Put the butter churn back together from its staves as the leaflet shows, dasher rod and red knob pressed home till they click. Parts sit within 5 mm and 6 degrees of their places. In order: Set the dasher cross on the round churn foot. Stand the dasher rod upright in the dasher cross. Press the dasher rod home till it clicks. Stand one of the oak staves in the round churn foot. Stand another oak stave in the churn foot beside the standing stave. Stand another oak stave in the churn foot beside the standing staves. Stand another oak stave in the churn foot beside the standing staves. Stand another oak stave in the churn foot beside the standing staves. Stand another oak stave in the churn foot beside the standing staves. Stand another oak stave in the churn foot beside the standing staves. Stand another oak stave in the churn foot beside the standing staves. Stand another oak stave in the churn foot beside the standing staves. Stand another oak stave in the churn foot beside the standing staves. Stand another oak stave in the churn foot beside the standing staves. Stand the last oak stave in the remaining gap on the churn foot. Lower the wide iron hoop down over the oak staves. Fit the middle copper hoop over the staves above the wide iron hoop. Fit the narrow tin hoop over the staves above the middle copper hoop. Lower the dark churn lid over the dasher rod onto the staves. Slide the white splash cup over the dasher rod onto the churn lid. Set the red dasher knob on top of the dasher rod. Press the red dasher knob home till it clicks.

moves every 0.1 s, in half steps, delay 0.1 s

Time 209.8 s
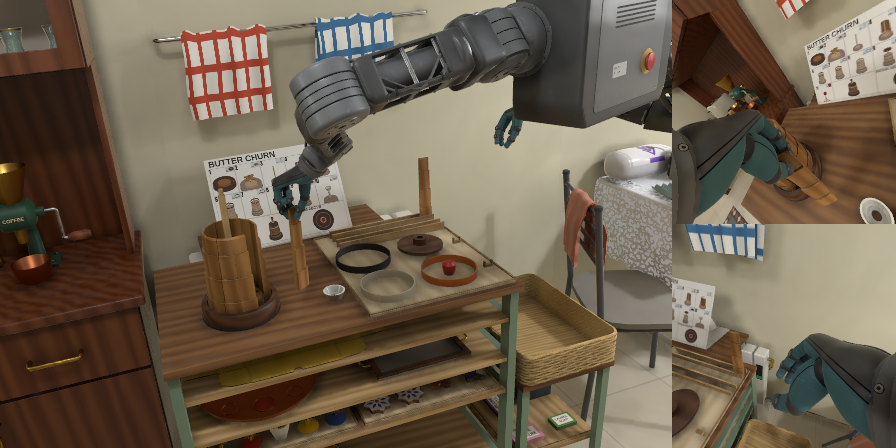C523 R613623671460591488470500596024t515528624i524566625m506566626r490541566e712598600 L463627568490599505588511454002t515462624i524446626m507444625r490457556e496544472

L422508482501492502500
L435508507
L456506515t504482494m499509496
L478502510
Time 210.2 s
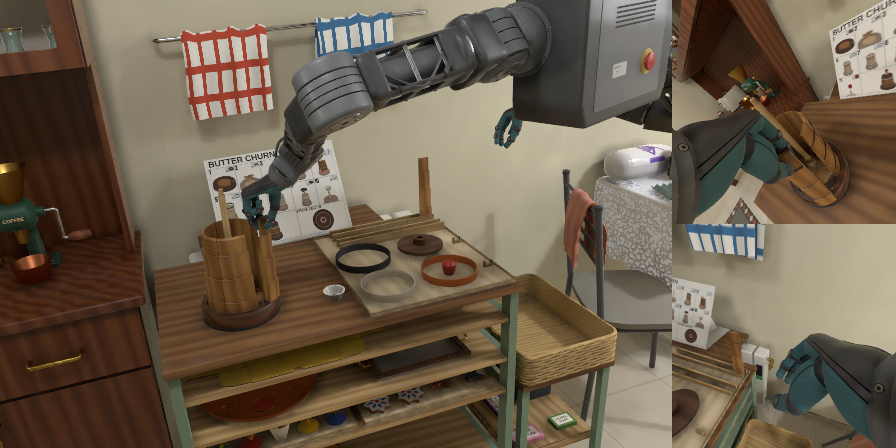C523 R613623671460591488471500596024t515528624i524566625m506566626r490541566e712598600 L449629562489599505591512460002t515462624i524446626m507444625r490457556e496544471

hold
hold
hold
hold
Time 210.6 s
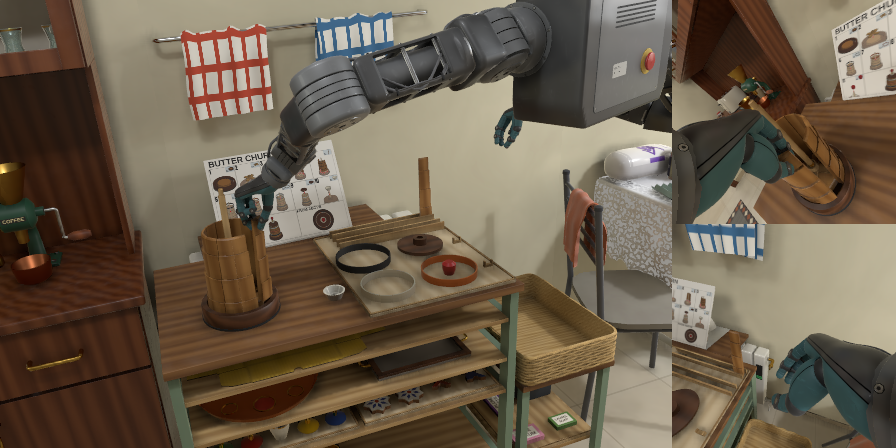C523 R613623671460591488471500596024t515528624i524566625m506566626r490541566e712598600 L445629564488599505591513460003t516463625i524445626m507444625r490457556e495545473

hold
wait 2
L499500498
L495500498499502498500
L489502496500504496500
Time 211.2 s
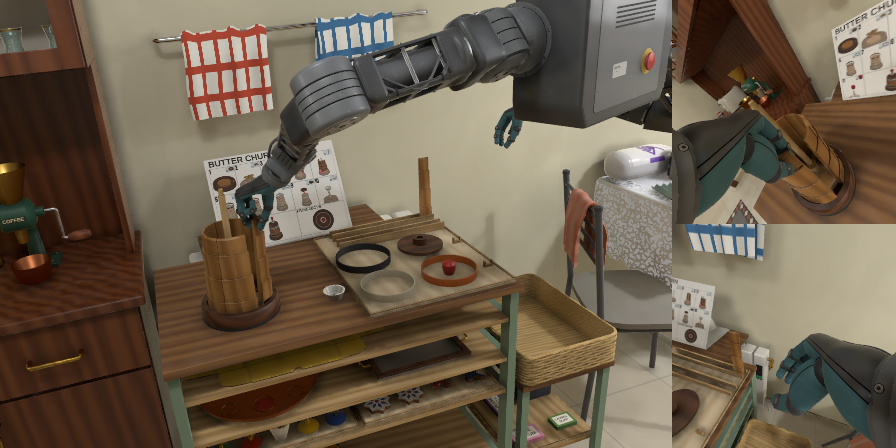C523 R613623671460591488471500596024t515528624i524566625m506566626r490541566e712598600 L445629564488599505591513460003t516463625i524445626m507444625r490457556e495545473

L488502497500504496500
L489502496498504496500
L488502499498506496500
L489504500499506498500
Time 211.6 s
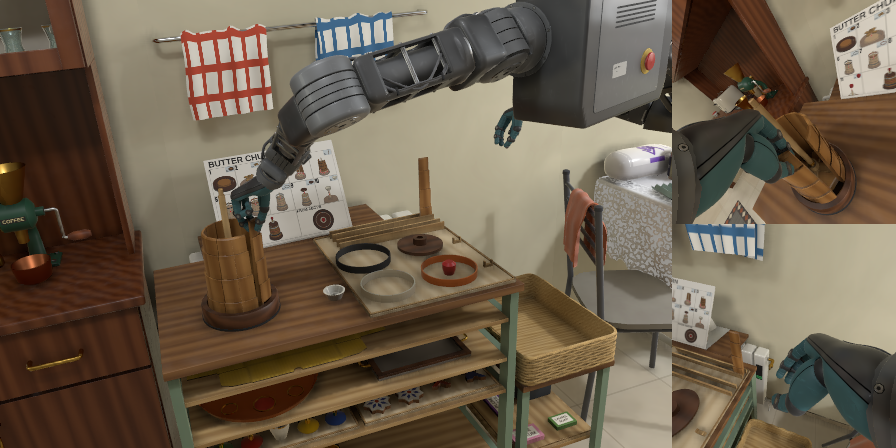C523 R613623671460591488471500596024t515528624i524566625m506566626r490541566e712598600 L443630563491600504590510457003t516463625i524445626m507444625r490457556e495544472

L489506500500504500500
L494510501500504500500
L496510500
L498512501
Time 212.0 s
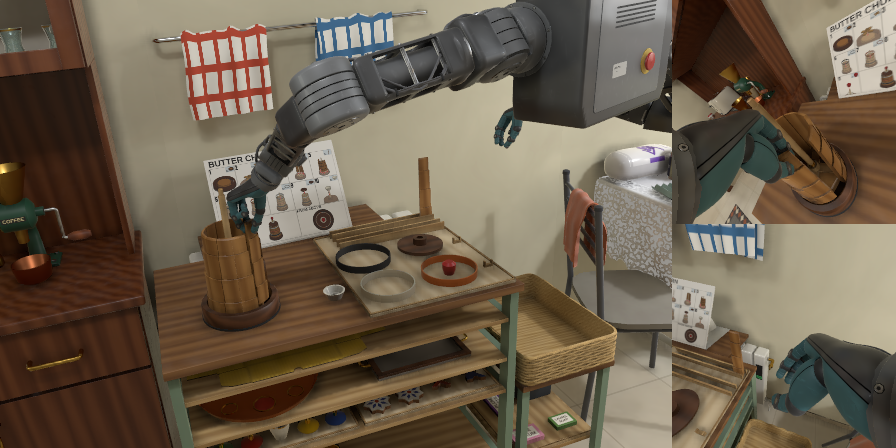C523 R613623671460591488471500596024t515528624i524566625m506566626r490541566e712598600 L441631563492600504589509454003t516463625i524445626m507444625r490457556e495545473

L498512501500502500500
L498512501
L497510499
L496510500499502498500
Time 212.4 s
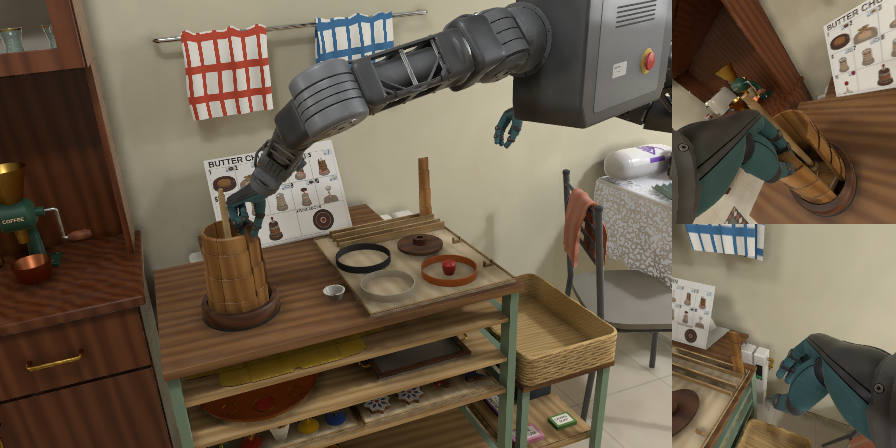C523 R613623671460591488471500596024t515528624i524566625m506566626r490541566e712598600 L440634563493600504588509453003t516463625i524445626m507444625r490457556e494546474

L496510500
L496510500499502498500
L497510499
L497512499499502498500
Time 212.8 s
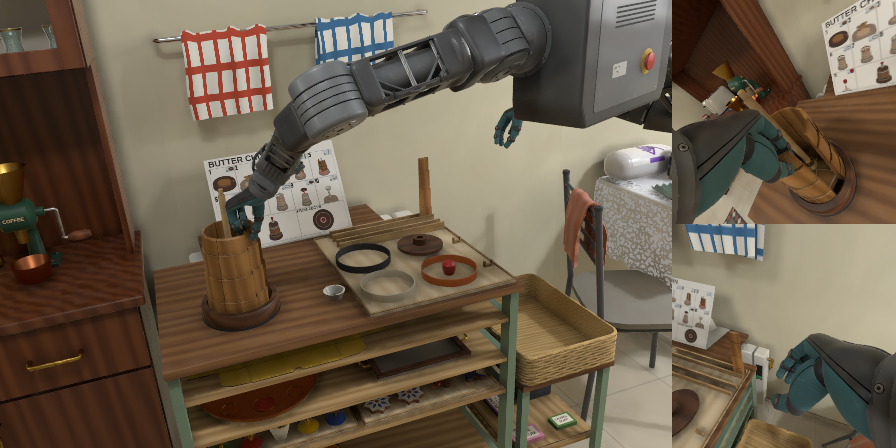C523 R613623671460591488471500596024t515528624i524566625m506566626r490541566e712598600 L440636563494600504587507452003t516463625i524445626m507444625r490457556e494547475

L496512502
L496510502
L498506501
hold
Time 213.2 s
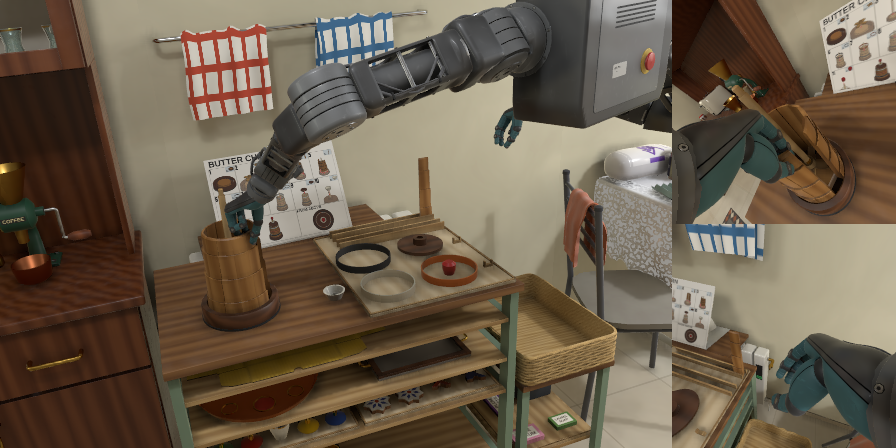C523 R613623671460591488471500596024t515528624i524566625m506566626r490541566e712598600 L439638563495600504587507451002t516463625i524445626m507444625r490457556e494548476

hold
Lt501491497i498506498m499504498
R500500500 L501502497t500501500i500501500m500501500
Lt500502500i500498500m500498500
Lt500504500i500496500m500496500
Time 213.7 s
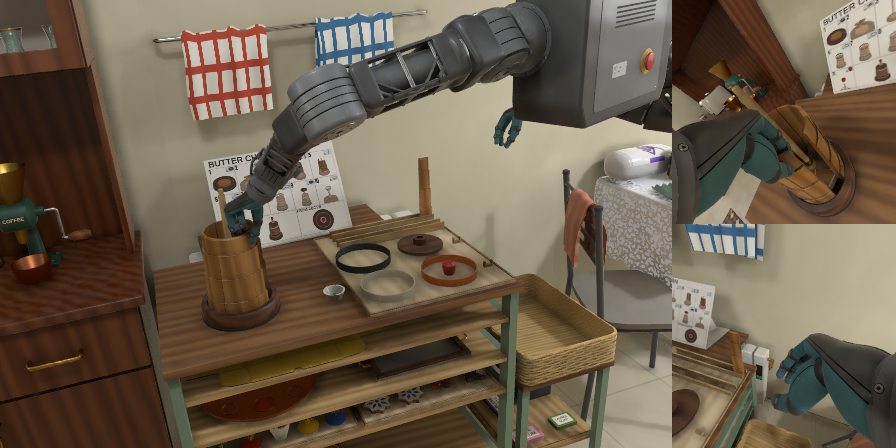C523 R613623671460591488471500596024t515528624i524566625m506566626r490541566e712598600 L439638563495600504587507451004t515464625i524445626m507444625r490457556e494548476

Lt500509500i501487501m500489500r500501502
Lt500508500i500490500m500492500r500501505
Lt500504500i499494499r500501506
Li499499499r500501506
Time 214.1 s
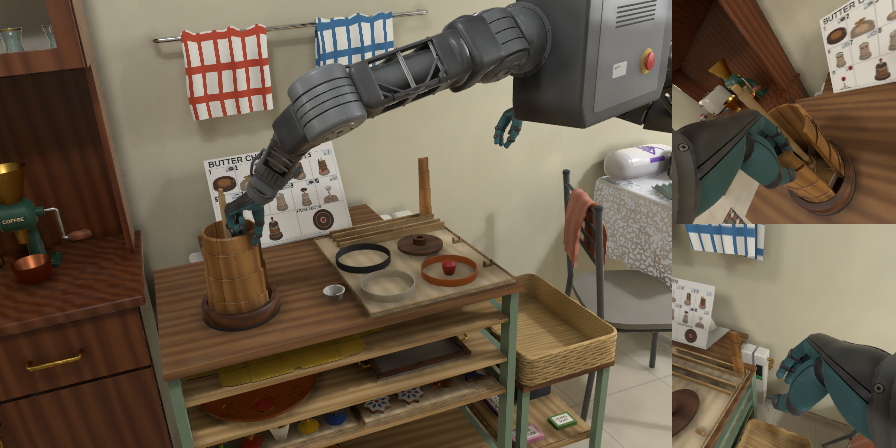C523 R613623671460591488471500596024t515528624i524566625m506566626r490541566e712598600 L439638563495600503587506451019t515470625i525436627m507436625r490458557e494548476

Lr500501505
L500490500
L500466500r500501502
L505446498
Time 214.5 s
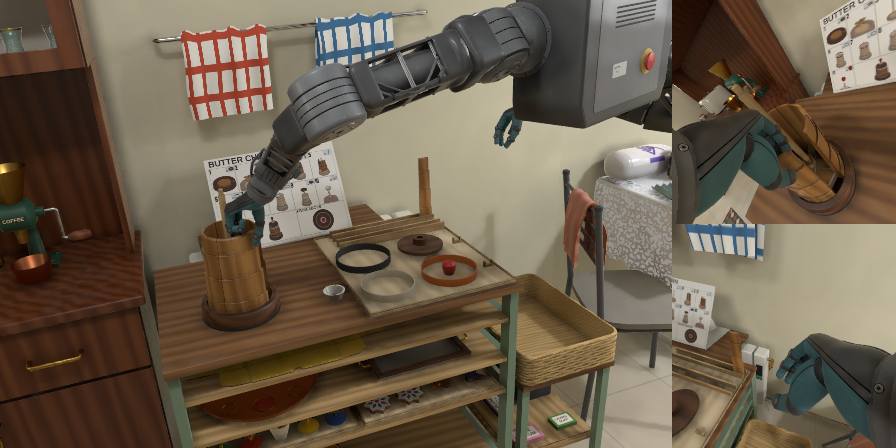C523 R613623671460591488471500596024t515528624i524566625m506566626r490541566e712598600 L439638563495600503587506451023t515472625i524434625m507434625r490459565e494548476

L519442494
L536452497499502498500i500501500
L551468517499504498500
L561484545500508500500
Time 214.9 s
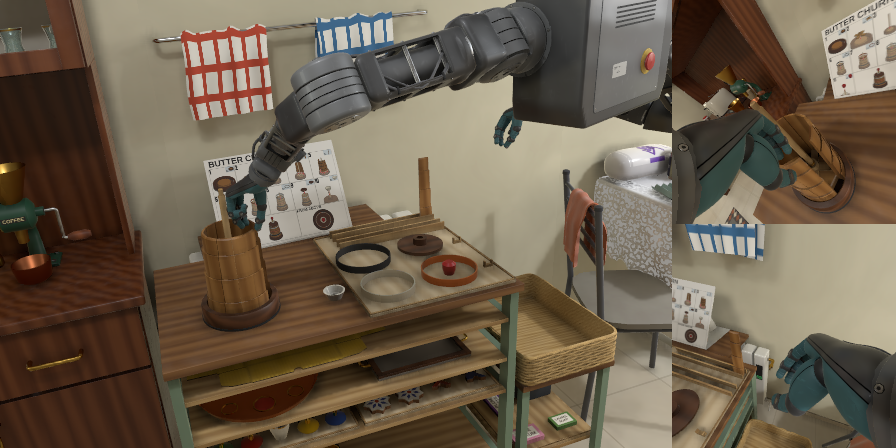C523 R613623671460591488470500596024t515528624i524566625m506566626r490541566e712598600 L443627562495600503587506451023t515472625i524434625m507434625r490460566e496543471

L574496575500512500500
L582500593500516500500e476522545
L584502603500518500500
L583500604500516500500
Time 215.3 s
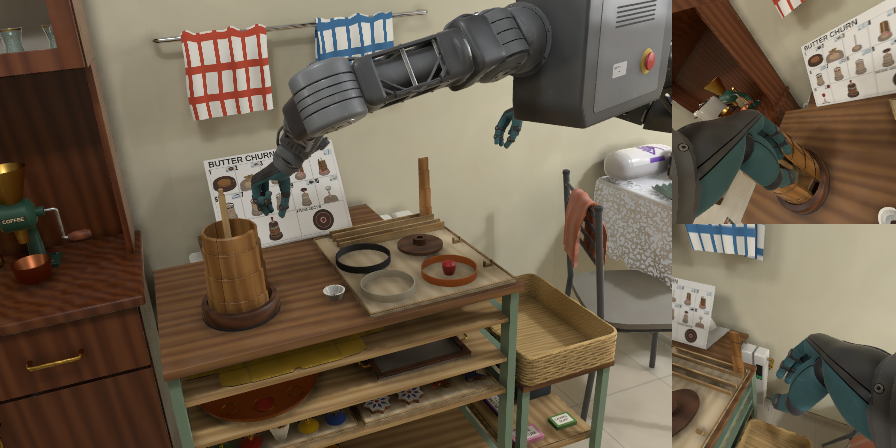C523 R613623671460591488471500596024t515528624i524566625m506566626r490541566e712598600 L457625575495600504583506444023t515472625i524435625m507434625r490460566e494545475

L587502604500516500500
L587500604500516500500
L587500604500518500500e481534587
L586500602500518500500e486532592
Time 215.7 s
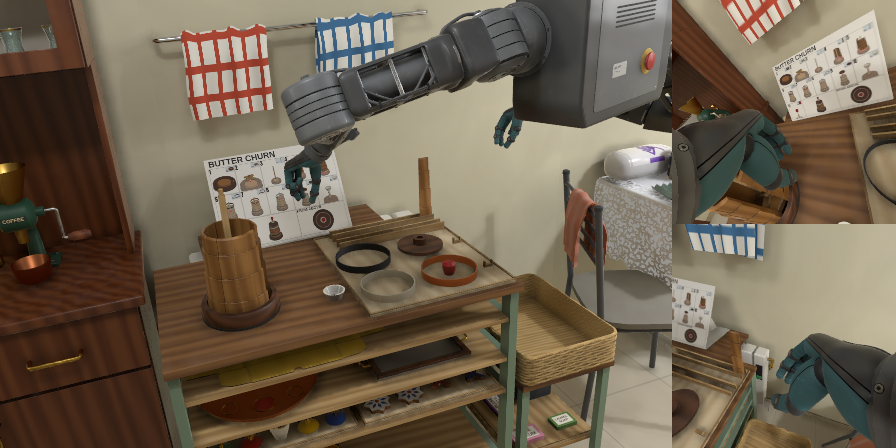C523 R613623671460591488471500596024t515528624i524566625m506566626r490541566e712598600 L472625593495600504577507436023t515472625i524435625m507434625r490460566e489553490

L586500602500516500500e492534595
L586502602500516500500e498534599
L587500604502516499500e504530603
L584500603503518501500e510526603
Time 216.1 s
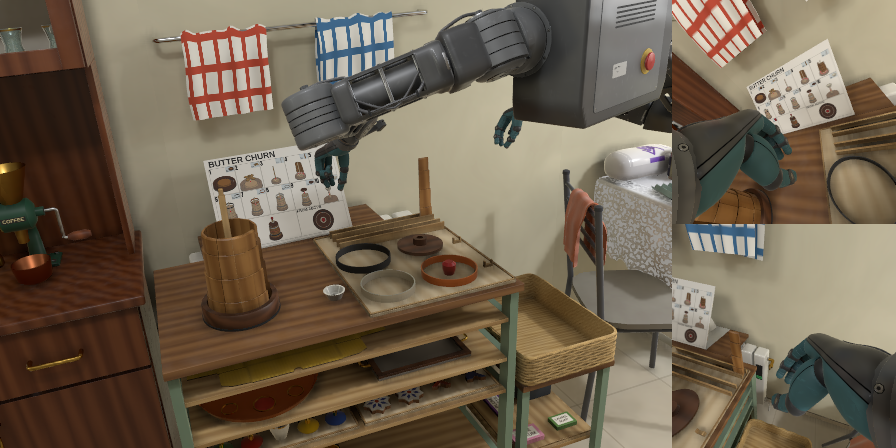C523 R613623671460591488471500596024t515528624i524566625m506566626r490541566e712598600 L492625616496600505568506427023t515472625i524435625m507434625r490460566e487560509

L586500602501518502500e518524606
L586500602500516500500e525522607
L586500602500516500500e532520604
L584500603501516502500e539514603
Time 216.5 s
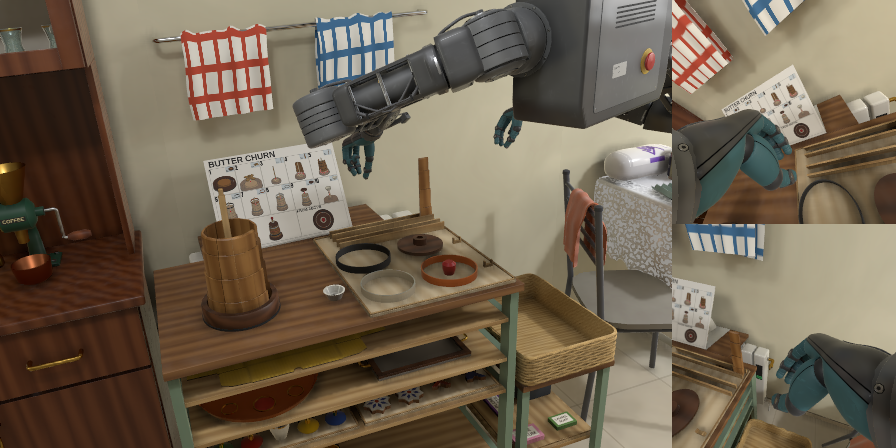C523 R613623671460591488471500596024t515528624i524566625m506566626r490541566e712598600 L507626634496600506560507420023t515472625i524435625m507434625r490460566e491565531

L586500602503518501500e545508603
L586498602502518499500
L585500600500516500500
L586498602501516502500
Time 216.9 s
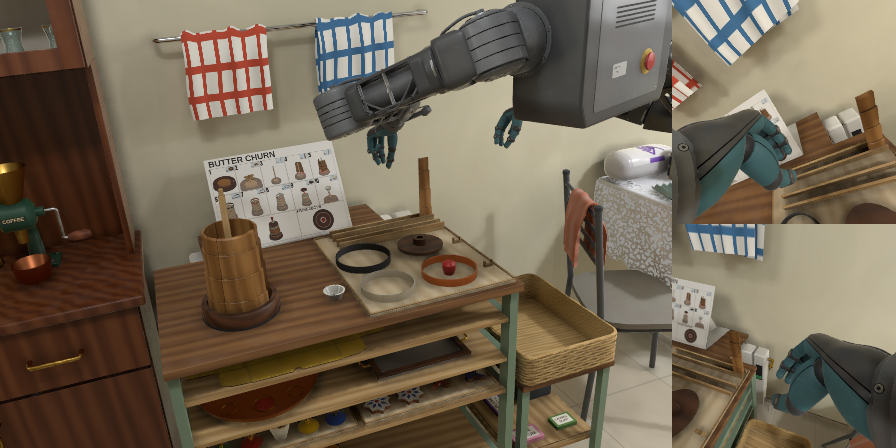C523 R613623671460591488471500596024t515528624i524566625m506566626r490541566e712598600 L527626657497600506549507413023t515472625i524435625m507434625r490460566e500567551

L586498602503516501500e575498592
L583498599503516501500e582494587
L577500595503516501500e585490579
L568500581503514501500e582490567
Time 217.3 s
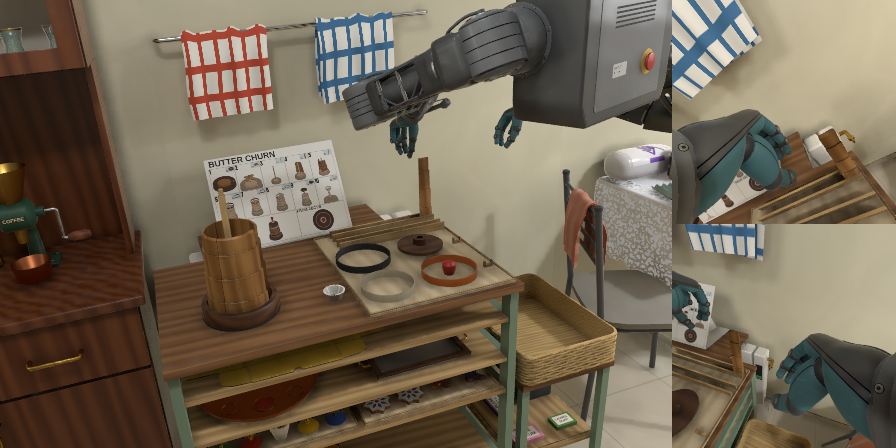C523 R613623671460591488471500596024t515528624i524566625m506566626r490541566e712598600 L545626678497600507539507408023t515472625i524435625m507434625r490460566e515567570

L551498563502510499500
L533498540502506499500
L514500518
hold
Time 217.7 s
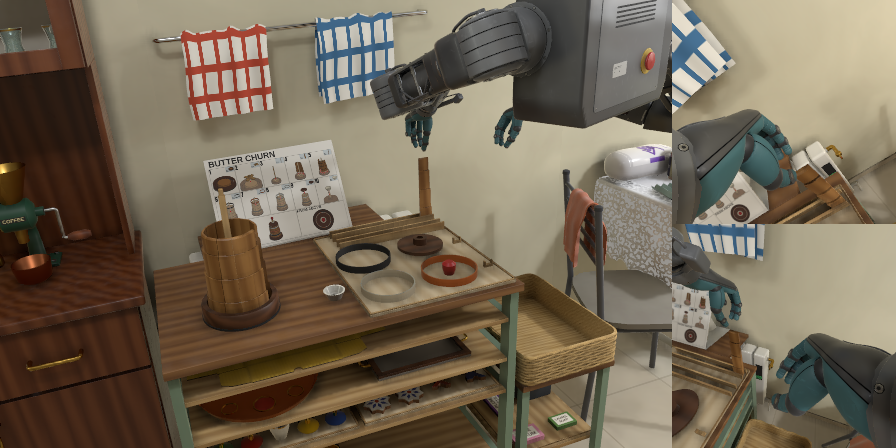C523 R613623672460591488471500596024t515528624i524566625m506566626r490541566e712598600 L556625691498600507531508405023t515472625i524435625m507434625r490460566e530565581

hold
hold
hold
L497526499
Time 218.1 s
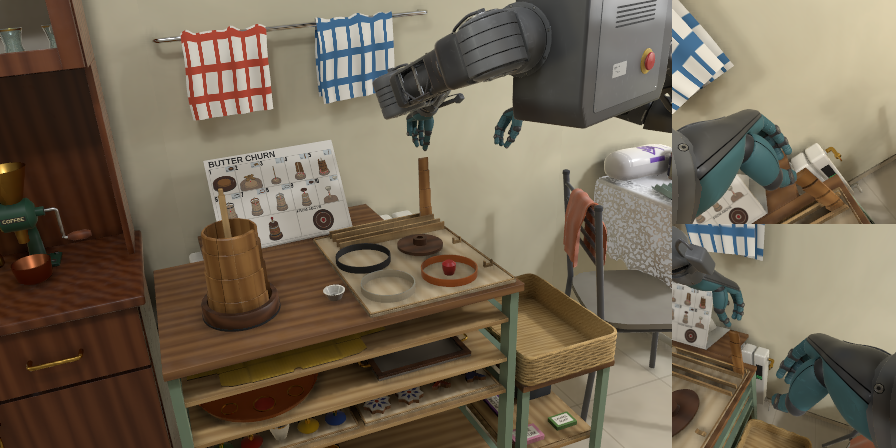C523 R613623671460591488471500596024t515528624i524566625m506566626r490541566e712598600 L557626692498600508531508405023t515472625i524435625m507434625r490460566e530565581

L495550498
L497562497
L499556498
L498546501
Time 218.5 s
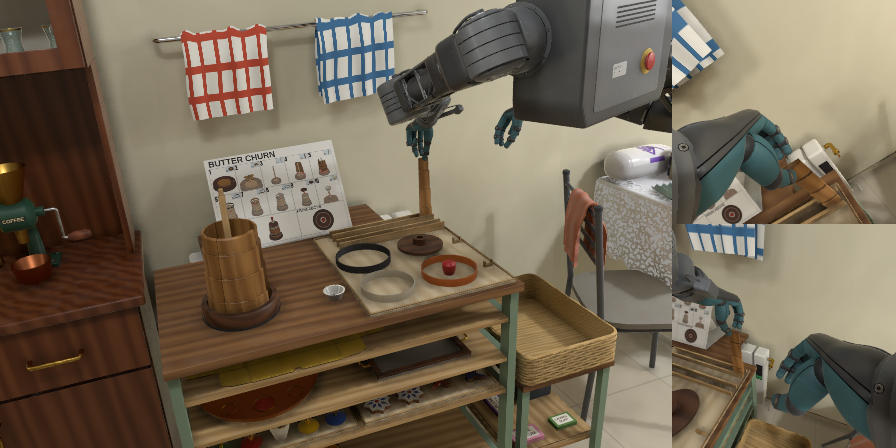C523 R613623671460591488471500596024t515528624i524566625m506566626r490541566e712598600 L556635691498600508531508405023t515472625i524435625m507434625r490460566e533569581

L499536498
L500520500
hold
hold
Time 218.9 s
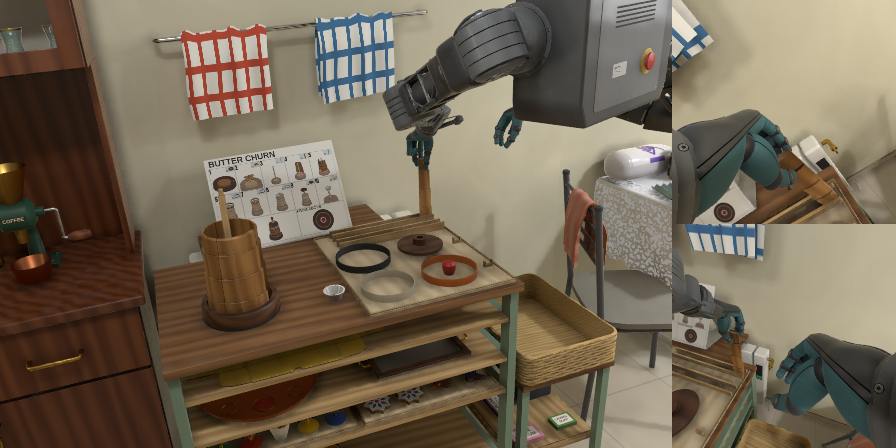C523 R613623671460591488471500596024t515528624i524566625m506566626r490541566e712598600 L556641691498600508531508405023t515472625i524435625m507434625r490460566e536572581

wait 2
Lt500494500i500505500m500505500
hold
Lt500494500i500505500m500505500
Lt500494500i500505500m500505500
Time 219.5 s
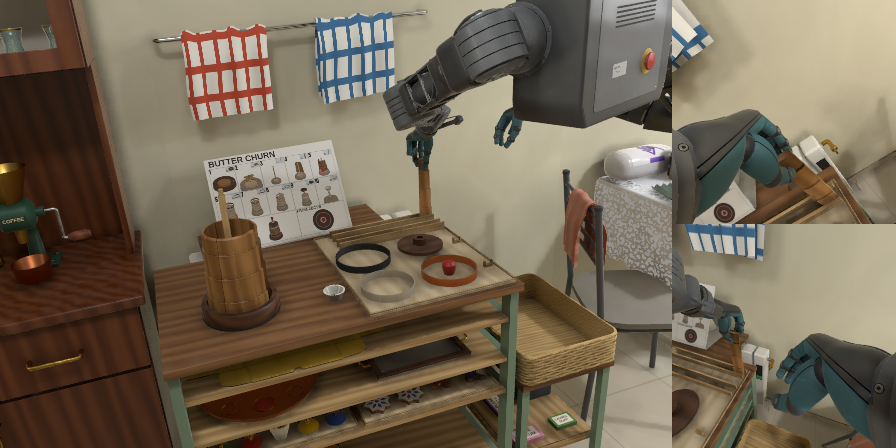C523 R613623671460591488471500596024t515528624i524566625m506566626r490541566e712598600 L556641691498600508531508405015t515468625i524438626m507438625r490460566e536572581

Lt500494500i500505500m500505500
Lt499494500i500506500m500505500
Lt500499500i500503500m500505500
Lt500492497i499504498m499503498
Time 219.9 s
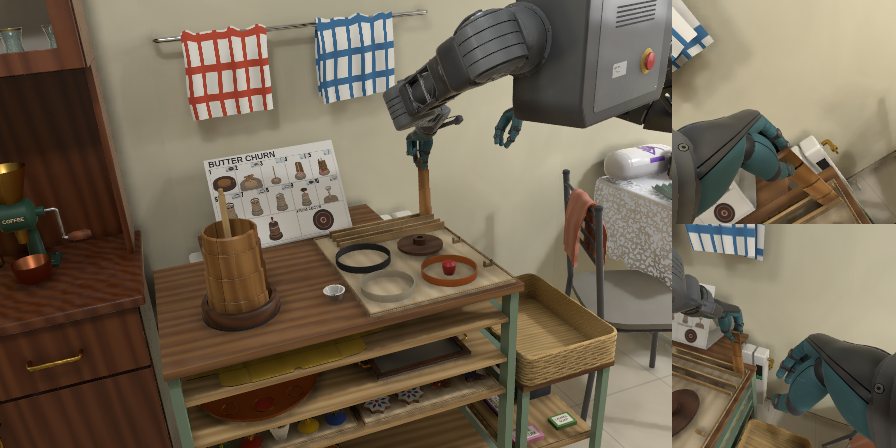C523 R613623671460591488471500596024t515528624i524566625m506566626r490541566e712598600 L556641691498600508531508405005t515463625i524443626m507443626r490460566e536572581

Lt502484494i498506497m499505497r500500497
Lt502478491i498508496m499507495
L500484500t502480492r500500497
L500460500i498510497m499509496r500500497e479480503
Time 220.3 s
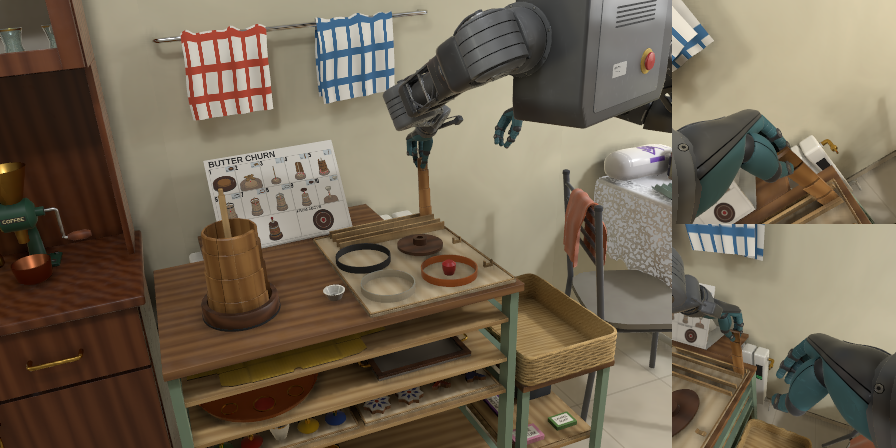C523 R613623671460591488471500596024t515528624i524566625m506566626r490541566e712598600 L556641691498600508531508405002t515461624i524444625m506444625r490460563e536572581

L492440492500498500500i498510496
L481436478500494500500r500500497
L462450453498486501500
L442470427498478501500r500499497
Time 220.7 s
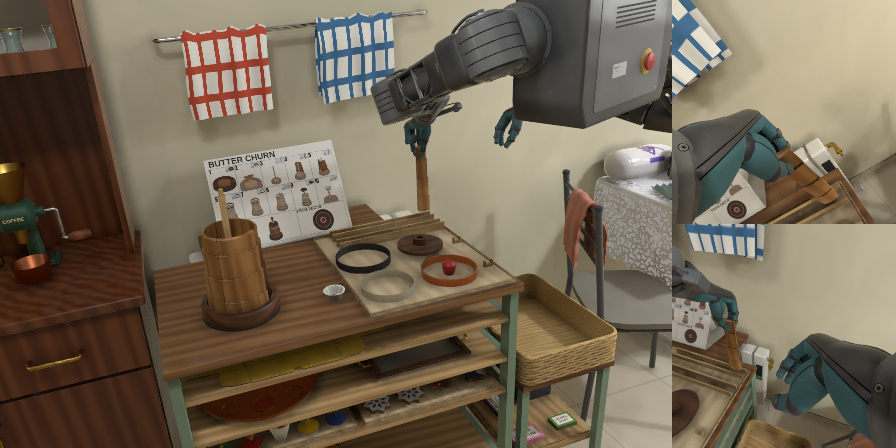C523 R613623671460591488471500596024t515528624i524566625m506566626r490541566e712598600 L554630688497600508534508406002t515461624i524444625m506444625r490460560e529568579

L424488407500470500500e413504431
L414496394500468500500e413502420
L411498391500466500500r500499499
L411500393500466500500
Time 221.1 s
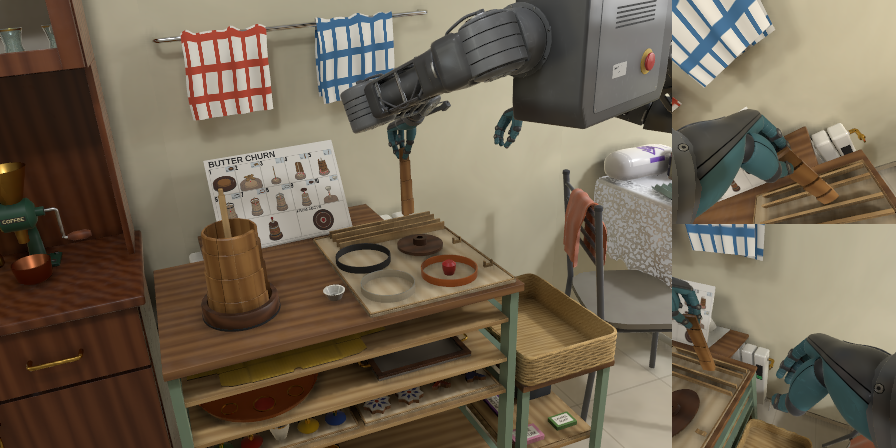C523 R613623671460591488470500596024t515528624i524566625m506566626r490541566e712598600 L538626669495600508552509415002t515461624i524444625m506444625r490459557e512568567

L413502392500466500500e440504413
L411504391498466501500r500499499e446498412
L409502391498466501500e452494410
L411504391498466501500e459494407
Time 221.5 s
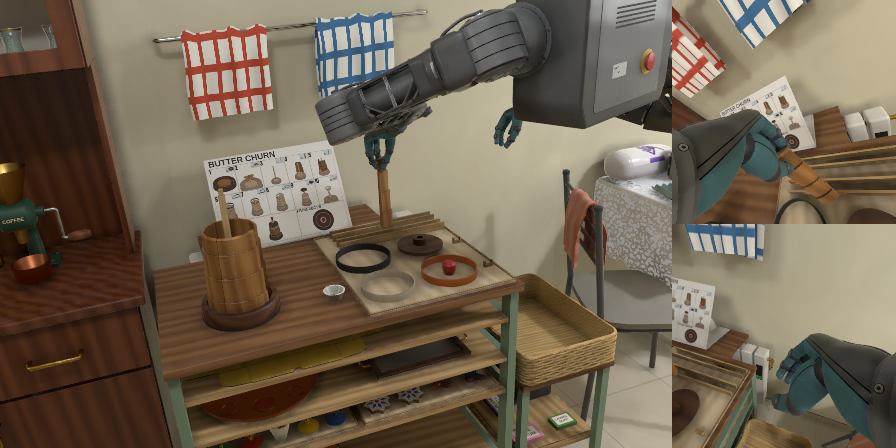C523 R613623671460591488470500596024t515528624i524566625m506566626r490541566e712598600 L520626648493600507571510430002t515461624i524444625m506444625r490458556e499569549

L411504391498466501500e465492406
L411504391498466501500e470490406
L411502391500466500500e476486406
L412502390500466500500e481482406
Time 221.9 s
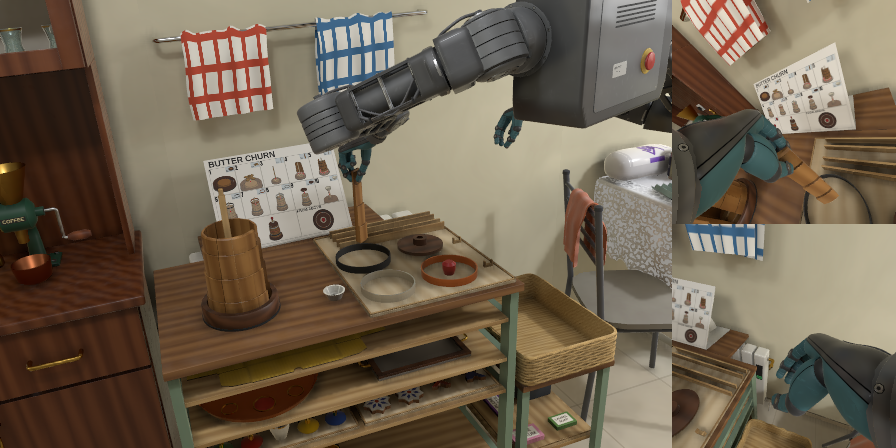C523 R613623671460591488470500596024t515528624i524566625m506566626r490541566e712598600 L504627629491599506583510446002t515461624i524444625m506444625r490457556e492567530

L411502391499466503500e487478410
L411502393499466503500e490476413
L411502393498466501500e495474415
L411502391500466500500e501472417
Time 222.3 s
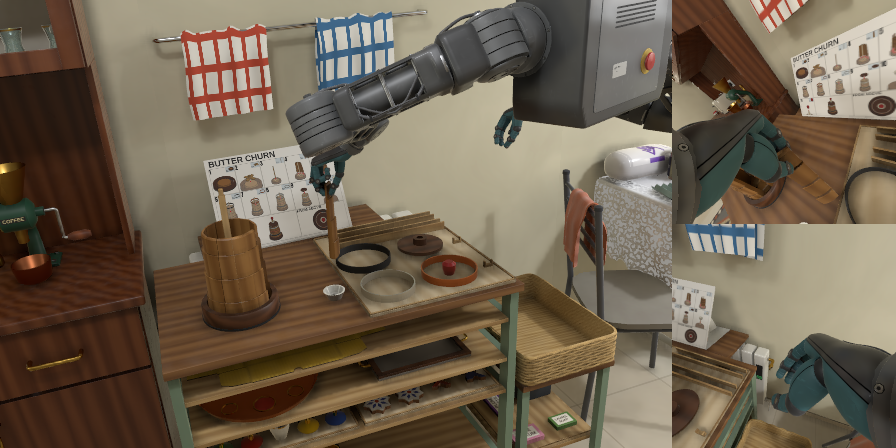C523 R613623671460591488470500596024t515528624i524566625m506566626r490541566e712598600 L485627607489599504594511467002t515461624i524444625m506444625r490457556e488563511

L411502393500466500500e503466422
L411502393499466503500
L411502401499470503500
L412504419501476502500
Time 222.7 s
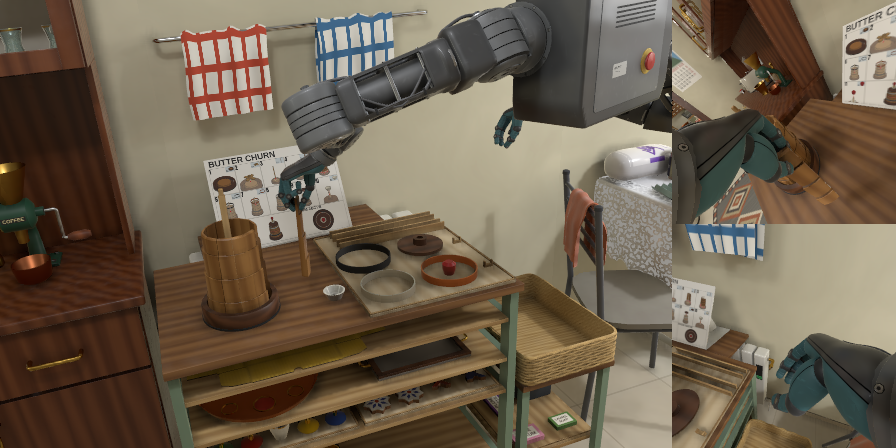C523 R613623671460591488470500596024t515528624i524566625m506566626r490541566e712598600 L465628582488599501599512493002t515461624i524444625m506444625r490457556e489557494

L419508444500482500500
L430510470
L453508488
L477504497
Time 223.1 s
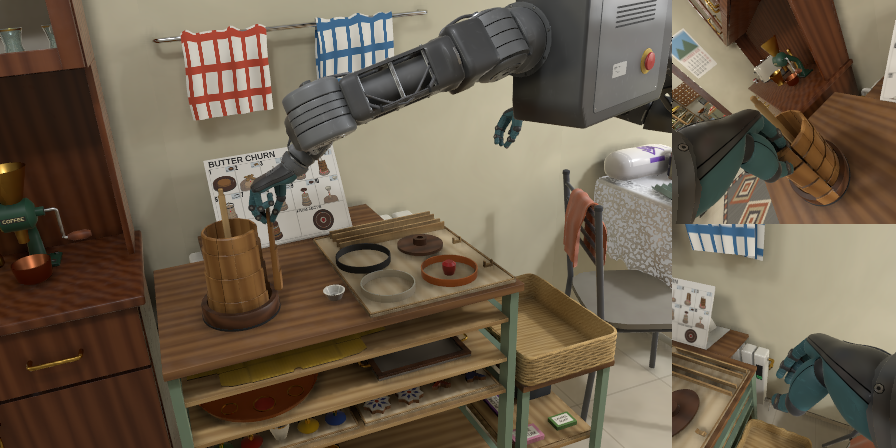C523 R613623671460591488471500596024t515528624i524566625m506566626r490541566e712598600 L451629572488599499599512503002t515461624i524444625m506444625r490457556e490554488

hold
hold
L500498500
hold
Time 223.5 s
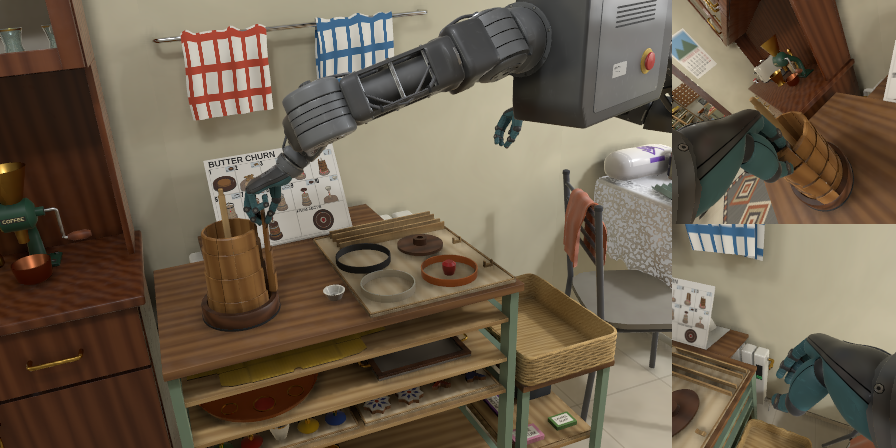C523 R613623671460591488471500596024t515528624i524566625m506566626r490541566e712598600 L448630572488599499599512503002t515461624i524444625m506444625r490457556e490554488

hold
hold
L499500498
L496502495501504502500
L494502492499506503500
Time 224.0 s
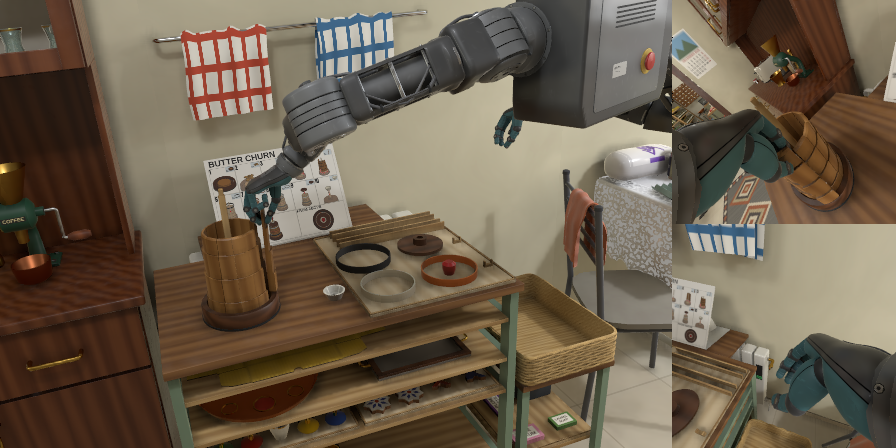C523 R613623671460591488471500596024t515528624i524566625m506566626r490541566e712598600 L448630572488599499599512503002t515461624i524444625m506444625r490457556e490554488

L493502490499508503500
L492500492
L489502494500504500500
L488500497
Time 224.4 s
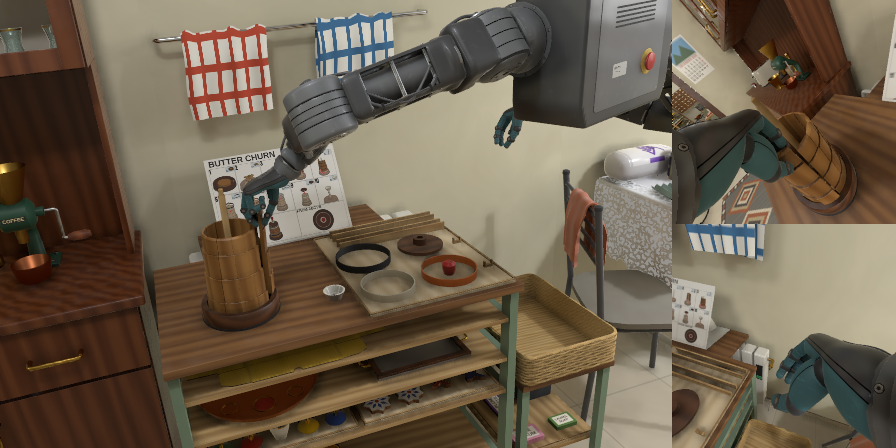C523 R613623671460591488471500596024t515528624i524566625m506566626r490541566e712598600 L446630570486599500599513498002t515461624i524444625m506444625r490457556e490553486

L488500499
L487500501501500497500
L487500501500500496500
L487500501499500494500
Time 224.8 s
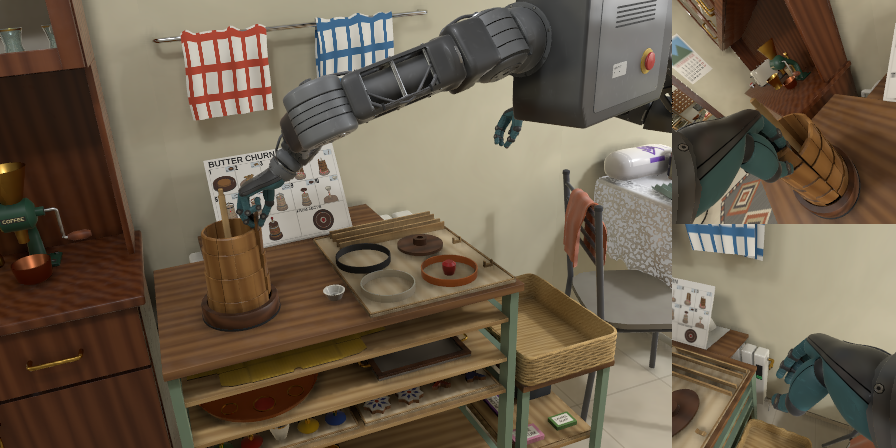C523 R613623671460591488471500596024t515528624i524566625m506566626r490541566e712598600 L444630570488599500599512498002t515461624i524444625m506444625r490457556e490553485

L487500501499500494500
L489504500
L496508500
L499512498
